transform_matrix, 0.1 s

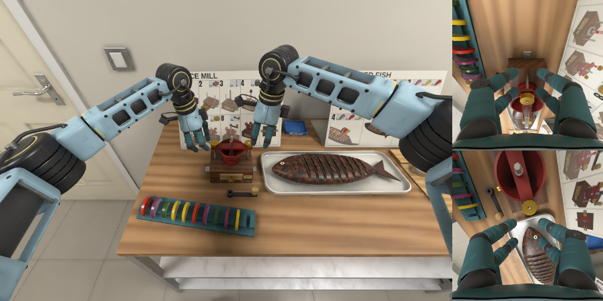R 552 -107 176, 3 3 -100, 96 -28 2, 32, tips 18 -24 130, 19 24 131, -19 24 131, -19 -24 131. L 568 80 138, 0 -21 -98, 100 0 0, 27, tips 18 22 131, 19 -22 131, -19 -22 131, -19 22 131. Base. Head 0 46. Camera 137 0 553, 69 0 -72, 0 -100 0
right matrix: 0.280 0.960 0.030 0.552 0.959 -0.281 0.032 -0.107 0.040 0.020 -0.999 0.176; gripper: 0.032; thumb: 0.018 -0.024 0.130; index: 0.019 0.024 0.131; middle: -0.019 0.024 0.131; ring: -0.019 -0.024 0.131
left matrix: 0.004 1.000 0.000 0.568 0.978 -0.004 -0.209 0.080 -0.209 0.001 -0.978 0.138; gripper: 0.027; thumb: 0.018 0.022 0.131; index: 0.019 -0.022 0.131; middle: -0.019 -0.022 0.131; ring: -0.019 0.022 0.131
base: 0.000 0.000 0.000
head: -0.001 0.802

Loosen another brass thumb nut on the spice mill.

right matrix: 0.180 0.984 0.000 0.563 0.984 -0.180 0.003 -0.095 0.003 0.000 -1.000 0.170; middle: -0.019 0.025 0.131
left matrix: 0.005 1.000 0.000 0.567 0.978 -0.005 -0.210 0.080 -0.210 0.001 -0.978 0.139; gripper: 0.028; thumb: 0.018 0.021 0.131; ring: -0.019 0.021 0.130
